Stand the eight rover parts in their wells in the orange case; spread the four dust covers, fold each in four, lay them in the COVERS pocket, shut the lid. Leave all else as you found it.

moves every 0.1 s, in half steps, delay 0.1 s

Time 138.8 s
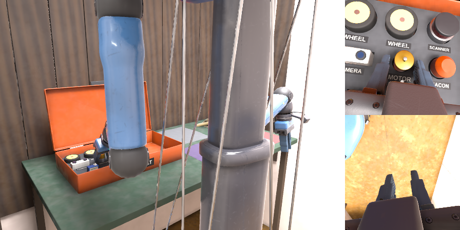C514 R617601499514599494567495574030e549565454 L420609497460574553580500561044e468563390

R466498568506510506540 L512434497497500499500
R460498581509512506540 L521442508492508498500
R456496588510512508540 L531458523485518495500
R450496587511512510527 L537472534481524493500
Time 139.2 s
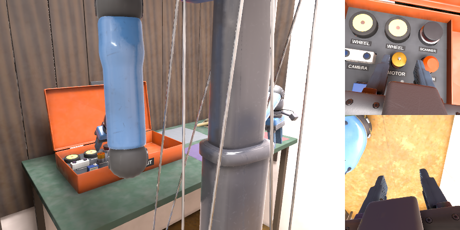C514 R610601513511599498572494569067e554565457 L424596497461576552581501559044e467564390

R444494584511512510500 L540482539480526494500
R434492576510512508500 L541484540479528492500
R426490567510512508500 L541484540479528492500
R419490555509508506500 L541482540479526492500
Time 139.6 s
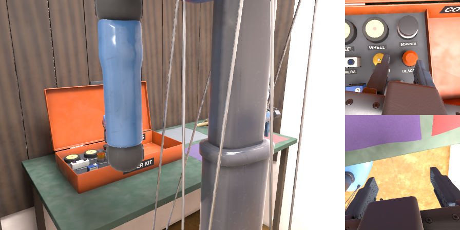C514 R598600532505600504578494562094e558565463 L432592505475585546591504541044e463565404

R414488544506506506500 L540484539479526492500
R408486531504504507500 L540482539480526494500
R403484522503504505500 L540482539481526493500
R403484518503504505500 L535484535481524493500
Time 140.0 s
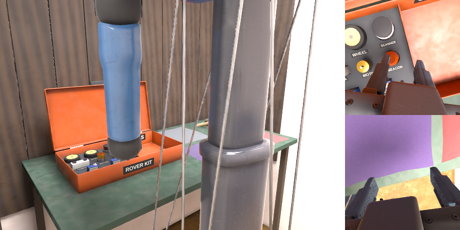C514 R579597542501600508582494557094e558565464 L441588514488593535598505521044e460564421

R403484515503504505500 L531486531482522494500
R404484512503504505500 L527488525487518494500
R404484512503504505500 L521490520490514495500
R402484513503502505500 L516492514491510496500
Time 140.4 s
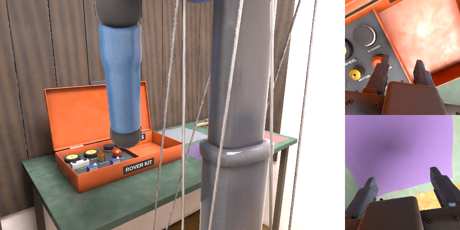C514 R558594545499600510584495554094e557565465 L449585521497597524600502504044e459561435

R402484513501502506500 L511494510493508497500
R402484513502504508500 L506496506
R402484513504504507500
R403484515503504505500
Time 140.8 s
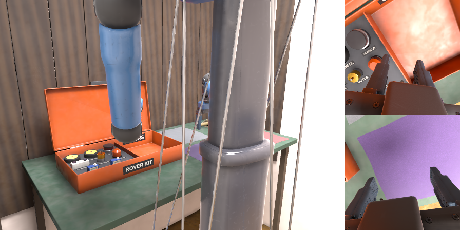C514 R536590548496599512585497552094e554565470 L451584524501598519600500498044e459560440

R405484514503504505500
R413484511
R422486511502502503500
R435490509500502504500
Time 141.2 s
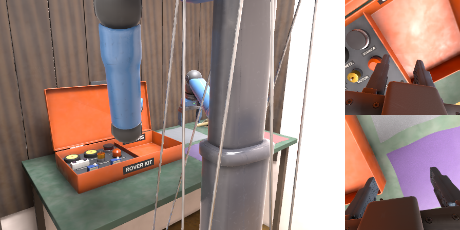C514 R515587551494599514587498550094e549563477 L451584523501598519600500498044e459560440

R446492507500502504500
R459492506502502503500
R472494503
R487496501
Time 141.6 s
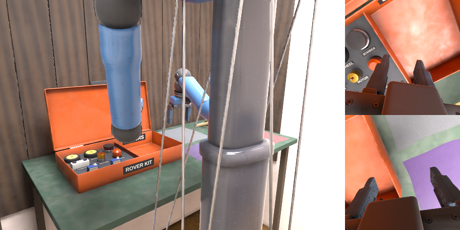C514 R503585553492599515588500548094e544562482 L451584524501598519600499498044e459560440

R496498500
hold
hold
hold
R502500499 B500497500
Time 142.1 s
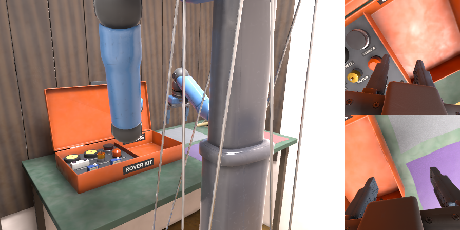C514 R501585553492598515588500548094e543561483 L451584524501598519600499498044e459560440

B501492501
B501485503
B501479504
B502474504
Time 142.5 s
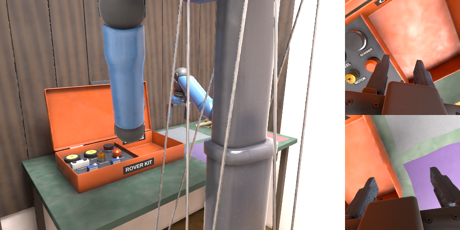C514 R504585555492598516587499549094e546561484 L454584525501598520600499499044e461560442

B503469505
B503464506
B503459507
B503454507
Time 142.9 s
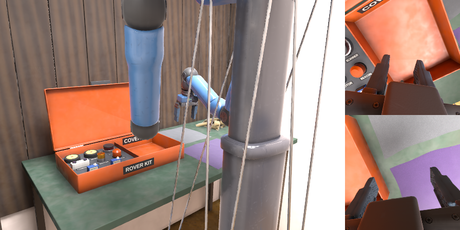C514 R514585563492598515587500550094e556561492 L465584533501598520600499500044e473560448

B503450508
B504447509
B505444509
B505441510
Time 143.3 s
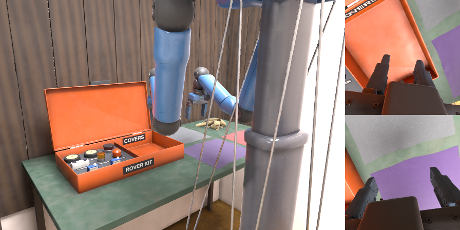C514 R530585576491598515585500552094e573561505 L481583543500598520600499503044e490560459

B504439510
B505438510
B505437511
B505436511
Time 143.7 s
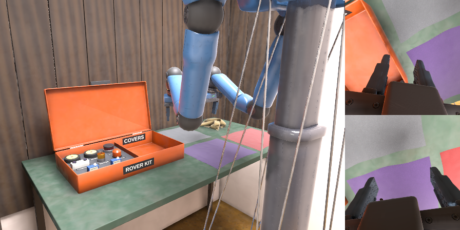C514 R548585591491598515584500555094e593561522 L500584558499598520600499506044e511560473

B505436510
B505437510
B505438511
B505440510
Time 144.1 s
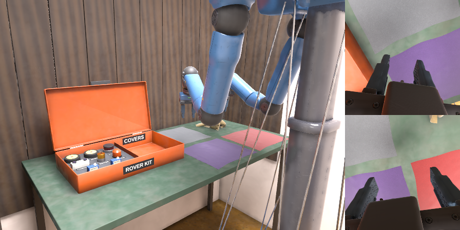C514 R566585608490598514582500558094e613561540 L520584573499598519600500509044e534560489

B504443509
B504446509
B504448509
B504452508
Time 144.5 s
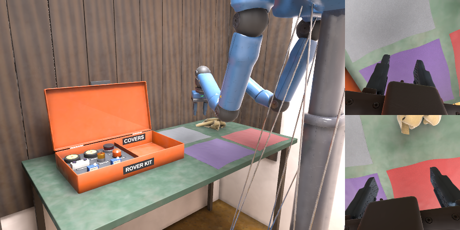C514 R581585623490598514580500560094e631561557 L536584587498598519599500512044e553560503

B503457507
B503461506
B502466506
B502471505
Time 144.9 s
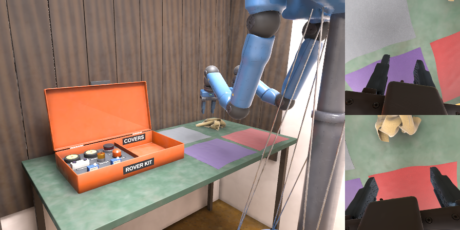C514 R593585635489598514579500562094e644561570 L548584597498598519599500514044e568560515

B502477504
B501482503
B501488502
B500494501
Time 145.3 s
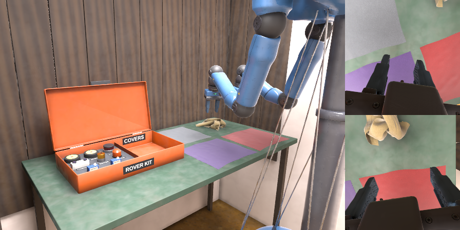C514 R598585641489598514578500563094e651561578 L554584603497598519599500515044e576560521

hold
hold
hold
hold
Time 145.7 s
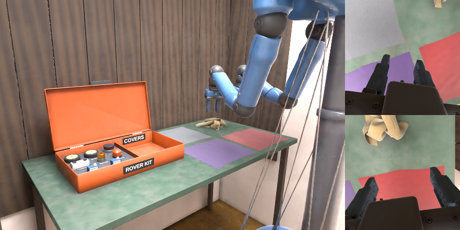C514 R599585641489598514578500563094e652561579 L555584603497598519599499516044e577560522

hold
R501500502
hold
hold
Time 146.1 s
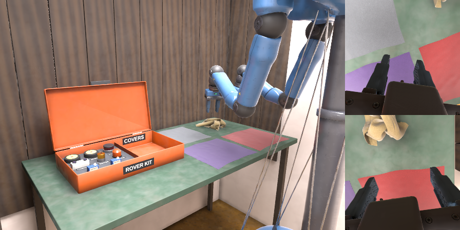C514 R599585641489598514578500563094e652561579 L555584603497598519599500516044e577560522

R497500499500500500460 L499500498500500500540
R489508497499500498460 L501498494504502500540
R477516498499500498460 L502498492512506500540
R462526495497500499500 L502498485519508500540
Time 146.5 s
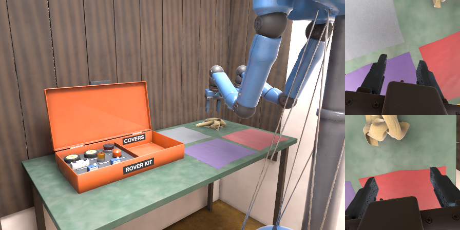C514 R597586641490599513578500563093e652561579 L555583602498598522599499514061e577560521

R449536494496500498460 L504496479525510499500
R439542493495500496460 L504494476529512498500
R434544492495500496500 L505494474531514500500
R439542493495500496500 L507494472531514500500
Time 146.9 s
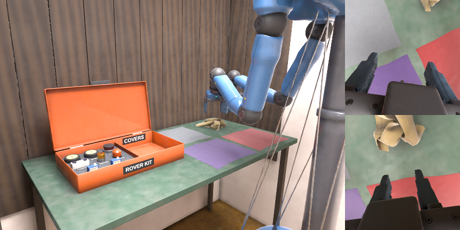C514 R585595640493599510578500563036e646559581 L556582598501591541600496505091e579564509

R447536495496500498500 L506492475532514499500
R457530496496500498500 L506492475532514499500
R466524495 L507492472531514497500
R475516497497500499500 L508492471531514497500
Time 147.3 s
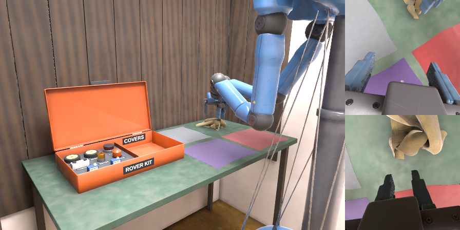C514 R574603639496600507578499563032e639556584 L557581592507579561600496493094e585565492

R483510496 L507492472531512500500
R492506498 L506492475529512501500
L507492477525512499500
L506494482521508499500
